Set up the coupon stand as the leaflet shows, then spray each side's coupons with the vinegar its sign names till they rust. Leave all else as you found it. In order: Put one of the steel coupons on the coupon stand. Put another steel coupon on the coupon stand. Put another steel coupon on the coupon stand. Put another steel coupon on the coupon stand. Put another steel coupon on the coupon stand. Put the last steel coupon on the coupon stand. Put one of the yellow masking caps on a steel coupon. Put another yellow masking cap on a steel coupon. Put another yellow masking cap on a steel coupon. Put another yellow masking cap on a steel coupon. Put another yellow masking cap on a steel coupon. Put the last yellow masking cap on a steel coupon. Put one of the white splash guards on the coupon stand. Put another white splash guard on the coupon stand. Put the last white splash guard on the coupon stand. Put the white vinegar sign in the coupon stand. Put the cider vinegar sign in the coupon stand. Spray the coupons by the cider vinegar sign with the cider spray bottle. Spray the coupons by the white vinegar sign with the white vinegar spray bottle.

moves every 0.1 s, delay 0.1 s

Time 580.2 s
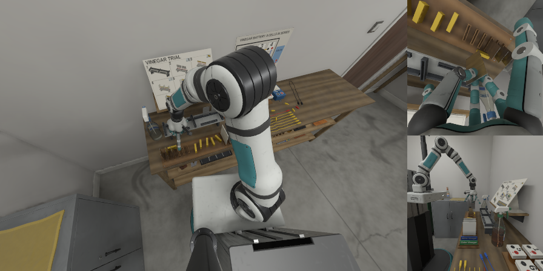C558 R464673360488599502403488520000t500495645i598468640m506507648r494507647l400467640e517541300 E495558

R526495549501526500500l503501502
R526494549501526500500i499500500l504502502
R527494549501526500500
R527495548501526500500
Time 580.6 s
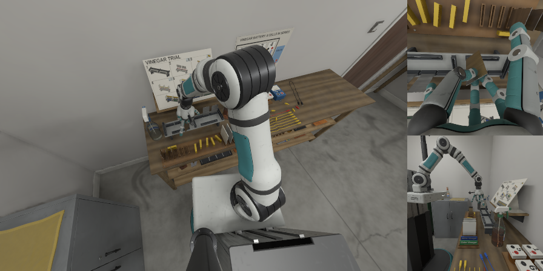C558 R475671382489599507418488556000t500495645i593470644m506507648r494507647l405469642e520544308 E495558

R526494549501526500500i498501501r508490492l503501501
R526494548501526499500
R524497545502526500500t500510493i497501501l503501501
R517505530502521500500
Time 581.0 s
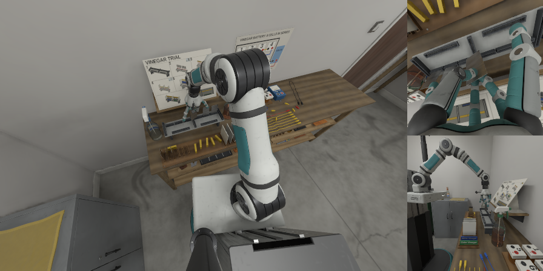C558 R486669403493599510446488583000t500495645i592470644m506507648r494507647l409471644e523550317 E495558

R509511514501515500500
R503510504501508500500
R502504501501504500500
hold
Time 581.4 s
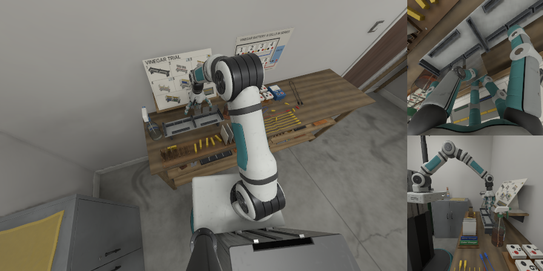C558 R491672412496599513467487593000t500495645i590471645m506507647r494507647l411471645e523555323 E495558

R501499499
hold
R501499499
R501500499501500501500
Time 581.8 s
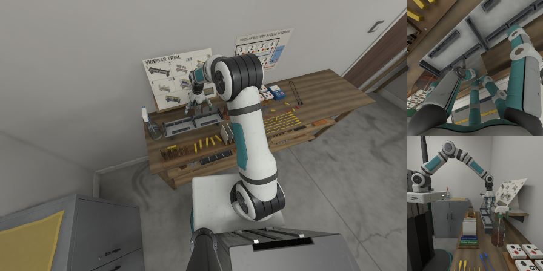C558 R491673412496599513468486594000t500495645i590471645m506507647r494507647l411471645e523555323 E495558

R502504498501500503500
R502508497501501505500
R502511498
R502513498
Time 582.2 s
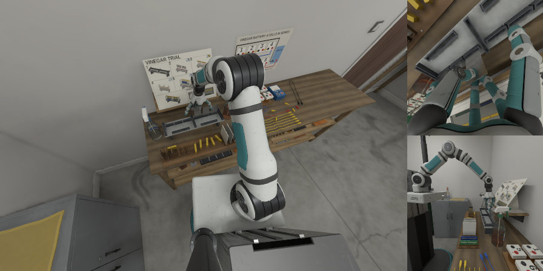C558 R491676412492599515470484594000t500495645i590471645m506507647r494507647l411471645e524555323 E495558

R501513499
R501512499
R501508499
R501503499
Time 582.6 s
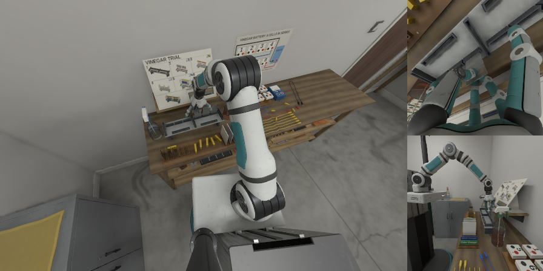C558 R491682412492599515470484594000t500495645i590471645m506507647r494507647l411471645e523558325 E495558

hold
hold
R501499499t500508495i499500500m493492494r506493494
Rt500503498i499500500m498497498r502497498
Rt500499500i501500500m501500500r499500500
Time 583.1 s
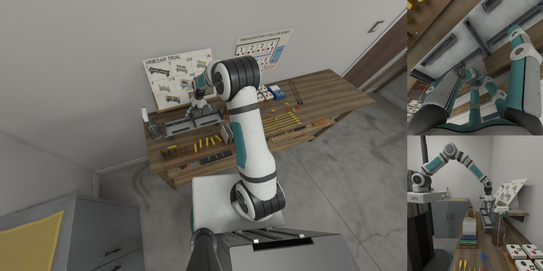C558 R491682412492599515470484594000t500495645i589471645m506507648r494508647l411471645e523558326 E495558

Ri501500500
Rt500499500m500500499r500501500
Rm500501499r500501499
Rt500497499i501500499m502503499r499502499l498499499
Rt500492500i508497495m503505499r497505499l491497495
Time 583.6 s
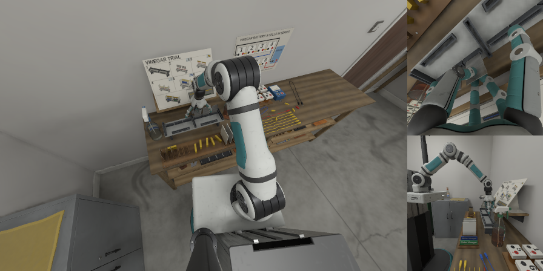C558 R491682412492599515470484594004t500493645i590471645m507509647r492509647l411471645e523558326 E495558

Rt500489501i513496492m504506500r497505500l487496492
Rt500492501i513495492m503504500l487496492
Rt500496501i514495490m501502500l486495490
Ri511496492l489496492
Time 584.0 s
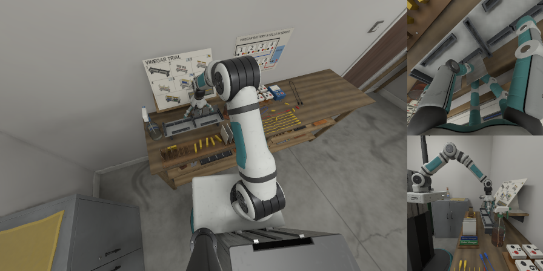C558 R491682412492599515470484594019t500483646i602467637m511514647r489514647l399467638e523558326 E495558

R501497499i508498494l494498495
R501488499l496499497
R500478498500498500500i502500498l497499498
R497472492500489500500
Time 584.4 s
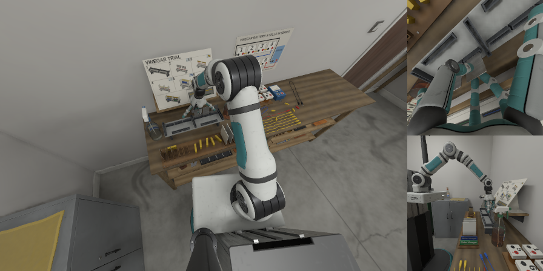C558 R491679412492599515469484594019t500482646i612464630m510514647r489514647l389464631e523557325 E495558

R492474483500480499500l499500499
R483489470500474499500
R476506459500472500500
R473514454500471500500l496499496
